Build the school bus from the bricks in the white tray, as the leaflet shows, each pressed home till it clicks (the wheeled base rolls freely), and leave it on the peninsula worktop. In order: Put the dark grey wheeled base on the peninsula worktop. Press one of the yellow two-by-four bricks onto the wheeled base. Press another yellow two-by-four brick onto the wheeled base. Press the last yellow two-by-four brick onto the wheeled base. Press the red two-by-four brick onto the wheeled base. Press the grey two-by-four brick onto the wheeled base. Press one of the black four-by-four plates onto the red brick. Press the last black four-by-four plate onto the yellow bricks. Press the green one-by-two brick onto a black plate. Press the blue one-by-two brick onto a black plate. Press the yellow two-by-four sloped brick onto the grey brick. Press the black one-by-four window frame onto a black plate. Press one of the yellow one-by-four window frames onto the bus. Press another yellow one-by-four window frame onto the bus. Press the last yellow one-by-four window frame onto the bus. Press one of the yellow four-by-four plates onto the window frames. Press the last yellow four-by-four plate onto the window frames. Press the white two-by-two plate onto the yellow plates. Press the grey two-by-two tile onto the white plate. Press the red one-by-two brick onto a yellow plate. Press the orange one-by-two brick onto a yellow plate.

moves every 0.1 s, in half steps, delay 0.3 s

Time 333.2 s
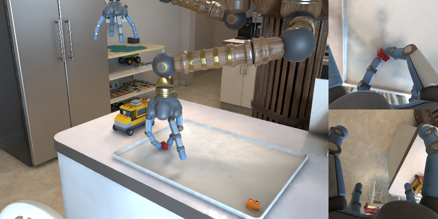C520 R433551672500600500537500407195t500390679i609500679m500609679r391500679e501496751 L499623502500600500591500542021t500520679i645500658m500479679r354500658e601533493

Lt500499499m500501499
Lt500496497i497500503m500504497r503500503
Li494500505r506500505
Li492500506m500506497r508500506
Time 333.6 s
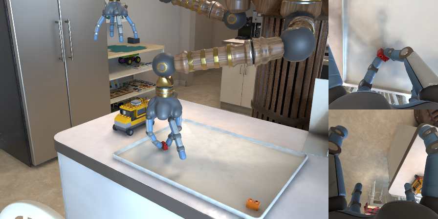C520 R433551672500600500537500407195t500390679i609500679m500609679r391500679e501496751 L499623502500600500591500542013t500515680i645500658m500483680r354500658e602533493

Li492500506r508500506
Li494500505m500505498r506500505
hold
L502496501i496500503r504500503
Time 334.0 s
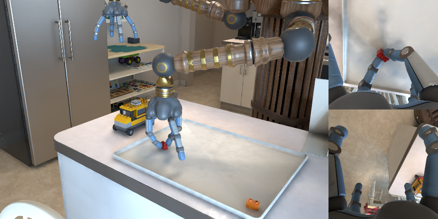C520 R433551672500600500537500407195t500390679i609500679m500609679r391500679e501496751 L499623502500600500591500542012t500515679i639500663m500483679r361500663e601533493

L502482501
L502460501
Re497504491 L503432499e497466501
L504412501e499452502
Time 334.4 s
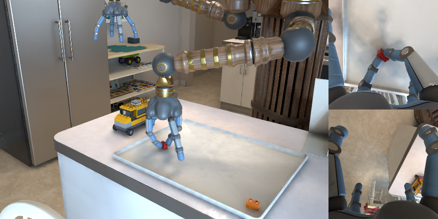C520 R433551672500600500537500407195t500390679i609500679m500609679r391500679e501496751 L499623502500600500591500542012t500515679i633500668m500483679r367500668e601533493

L503400502e498452503
L499398504e491456506
L491414528500496500500e481458511
L484438554500490500500e470466516
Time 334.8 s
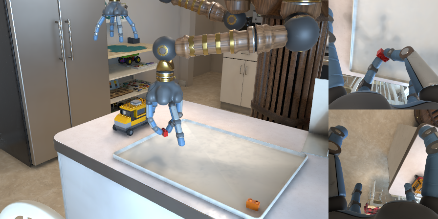C520 R433551672500600500537500407195t500390679i609500679m500609679r391500679e501496751 L499607502500600500591500542012t500515679i632500668m500483679r368500668e603525493

L476468577500484500500e458482520
L471490593499480502500e449492524
L468500601499478502500e445500526
L470502602499478502500e440502530
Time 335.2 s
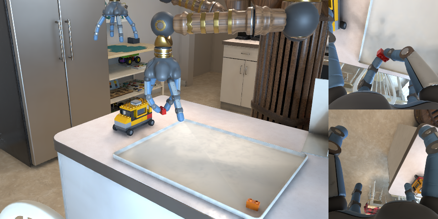C520 R433551672500600500537500407195t500390679i609500679m500609679r391500679e501496751 L496590510500600500588501547012t500515679i632500668m500483679r368500668e601515494

L471502600499478502500e438502533
L470500597501480503500e436502537
L470500597501480503500e440504537
L470502597501480503500e437504542
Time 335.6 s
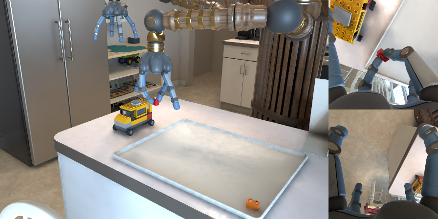C520 R433551672500600500537500407195t500390679i609500679m500609679r391500679e501496751 L489591532499600498579502561012t500515679i632500668m500483679r368500668e591513499

L472502594499480502500e436502547
L475504586499482502500e442502546
L482512560502488501500
L491516532502492501500
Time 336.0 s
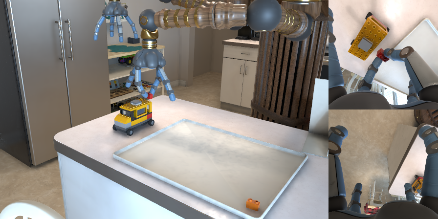C520 R433551672500600500537500407195t500390679i609500679m500609679r391500679e501496751 L482591553498600497568503573012t500515679i632500668m500483679r368500668e578512507

L500512512
hold
hold
L503498499
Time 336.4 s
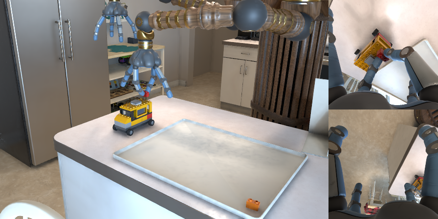C520 R433551672500600500537500407195t500390679i609500679m500609679r391500679e501496751 L478594565498600497561504579012t500515679i632500668m500483679r368500668e570513514

Lt500497499i499500500m500506497r501500500
hold
hold
hold
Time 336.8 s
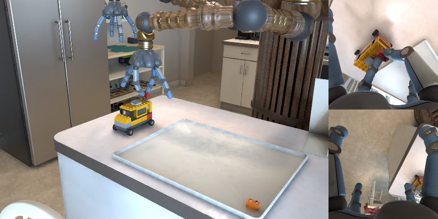C520 R433551672500600500537500407195t500390679i609500679m500609679r391500679e501496751 L478594565498600497561504579012t500515679i632500668m500483679r368500668e570513514

hold
hold
L504498498
hold
L504498498
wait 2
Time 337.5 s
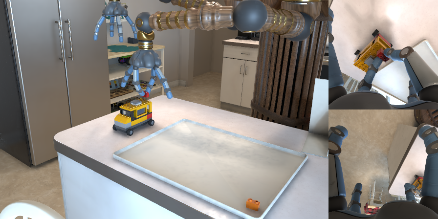C520 R433551672500600500537500407195t500390679i609500679m500609679r391500679e501496751 L478594565498600497561504579012t500515679i631500668m500484679r369500668e570514514

L501504498501500498500
L501508498502500497500
L501510498
L503510499
L503508499
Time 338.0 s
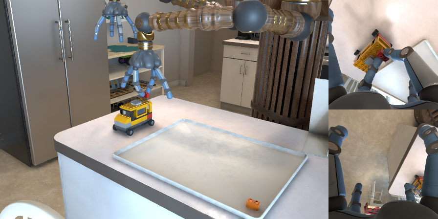C520 R433551672500600500537500407195t500390679i609500679m500609679r391500679e501496751 L478595565499600498561503579012t500515679i631500668m500484679r369500668e570514514

L503506499
hold
L504500501
L504500501
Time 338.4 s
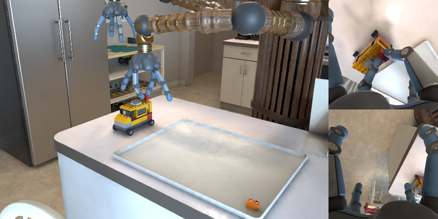C520 R433551672500600500537500407195t500390679i609500679m500609679r391500679e501496751 L478597565500600498562502579012t500515679i631500668m500484679r369500668e569516514

L503502499
hold
hold
hold
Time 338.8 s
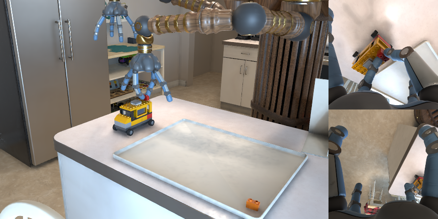C520 R433551672500600500537500407195t500390679i609500679m500609679r391500679e501496751 L478598565500600498562502579012t500515679i631500668m500484679r369500668e569516514

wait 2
Lt500489494i501500500m500515492r499500500
Lt500479487i499500501m500528481r501500501
Lt500470479i494500504m500540469r506500504
Lt500471479i492500505m500540468r508500505
L503502499i492500505r508500505
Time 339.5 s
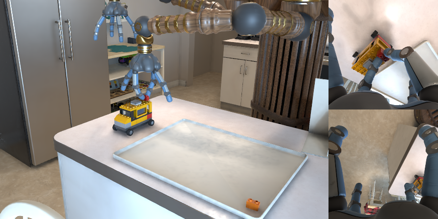C520 R433551672500600500537500407195t500390679i609500679m500609679r391500679e501496751 L478598565500600498562502579012t500515679i631500668m500484678r369500668e569516514

L503506499i492500504r508500504
L504512501r506500503
L504516498i495500502r505500502
L504514498i496500502r504500502
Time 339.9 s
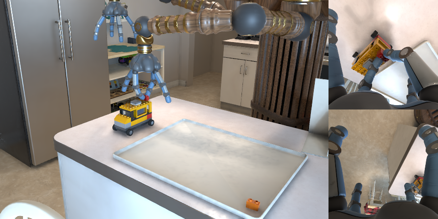C520 R433551672500600500537500407195t500390679i609500679m500609679r391500679e501496751 L478599565500600498562502579009t500513678i625500673m500485678r375500673e569517514

hold
L504510498e495504504
L502504497e494498506
L502500497
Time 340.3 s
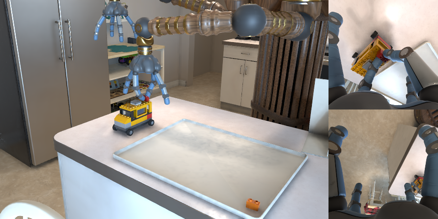C520 R433551672500600500537500407195t500390679i609500679m500609679r391500679e501496751 L478600565499600498562502579008t500513678i618500676m500485678r382500676e569517514

L503498499
L504496501
hold
hold
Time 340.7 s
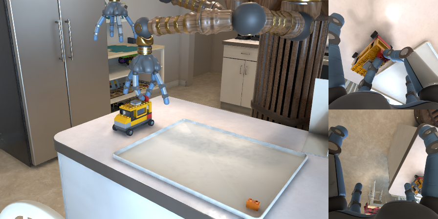C520 R433551672500600500537500407195t500390679i609500679m500609679r391500679e501496751 L478599565499600498562502579008t500513678i616500677m500485678r384500677e569516515

hold
hold
hold
Lt500485491m500522486
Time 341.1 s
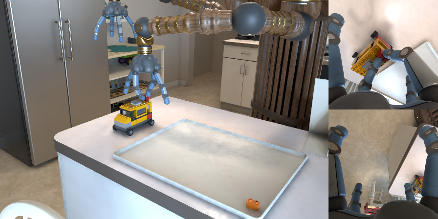C520 R433551672500600500537500407195t500390679i609500679m500609679r391500679e501496751 L478599565500600498562502579008t500513678i616500677m500485678r384500677e569516514

Lt500499500m500501500
Lt500501500m500499500
Lt500501499m500499499
Lt500501499m500499499
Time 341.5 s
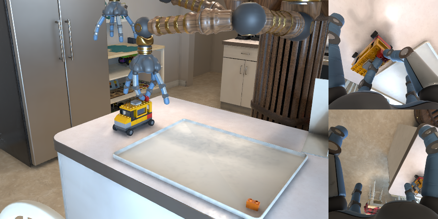C520 R433551672500600500537500407195t500390679i609500679m500609679r391500679e501496751 L478599565500600498562502579009t500513678i616500677m500485678r384500677e569516514

Lt500502499m500498499
Lt500503500m500497500
Lt500502500m500498500
Lt500503500i515500492r486500492
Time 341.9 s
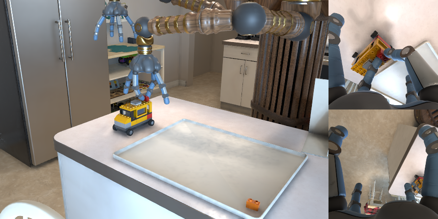C520 R433551672500600500537500407195t500390679i609500679m500609679r391500679e501496751 L478599565500600498562502579014t500516678i616500677m500482678r384500677e569516514

Li517500491m500500501r481500489
Lt500502501i517500490m500499501r478500486
Li515500489r484500489
Li512500490r490500492
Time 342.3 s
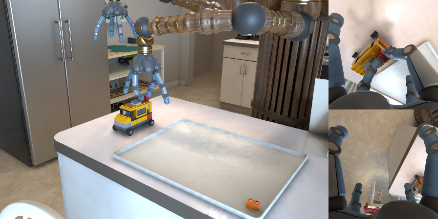C520 R433551672500600500537500407195t500390679i609500679m500609679r391500679e501496751 L478599565500600498562502579020t500519678i620500675m500480678r381500675e569516514

Li509500493r494500495
Li505500496
L503486499
L503462499
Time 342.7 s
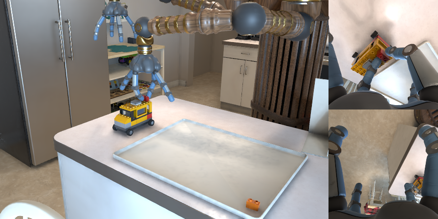C520 R433551672500600500537500407195t500390679i609500679m500609679r391500679e501496751 L478599565500600498562502579022t500521679i641500662m500479679r358500661e569516514

L513450480t500502500m500498500
L532456447e536478474
L547474421502498501500e556486458
L554488406e564496453
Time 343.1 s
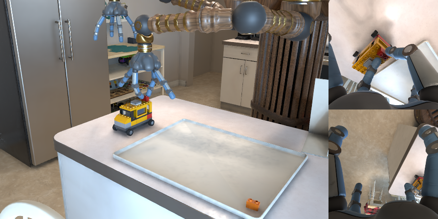C520 R433551672500600500537500407195t500390679i609500679m500609679r391500679e501496751 L478596565500600498562502579022t500521679i646500658m500479679r354500658e569515514

L555498400501498498500e564504456
L554500402501496498500e561506461
L555500405e564506463
L555498405e565506466
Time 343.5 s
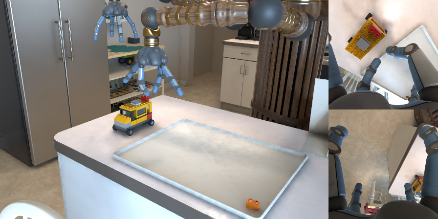C520 R433551672500600500537500407195t500390679i609500679m500609679r391500679e501496751 L487589550499600498561502579026t500523679i646500658m500477679r354500658e582510505

L557500406498498499500e562506471
L556500403498496499500e562508474
L556500403e560508477
L555500405500498500500e555506481
